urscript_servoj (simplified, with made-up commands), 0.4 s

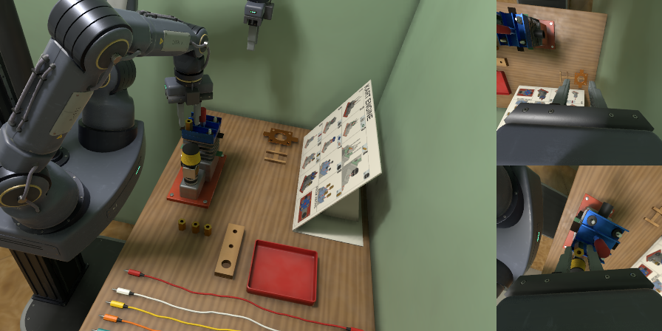R joints -40 44 25 93 -29 68 138, 301 139 1026, 0 0 -100, 86 50 0, 28. L joints -3 8 -15 82 -18 86 -12, 416 380 1158, 0 0 -100, 0 100 0, 36. Torso joints 537. Base. Camera 543 -636 1623, -7 73 -68, 98 18 10
right: servoj([-0.7002, 0.7648, 0.4360, 1.6294, -0.5005, 1.1792, 2.4006])
right: rq_move(189)
left: servoj([-0.0479, 0.1444, -0.2667, 1.4241, -0.3077, 1.5006, -0.2088])
left: rq_move(172)
set_torso([0.537])
set_base([0.000, 0.000, 0.0000])

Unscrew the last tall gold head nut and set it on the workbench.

right: servoj([-0.7042, 0.7750, 0.4248, 1.6421, -0.5083, 1.1569, 2.4125])
right: rq_move(255)
set_base([0.000, 0.000, -0.0002])
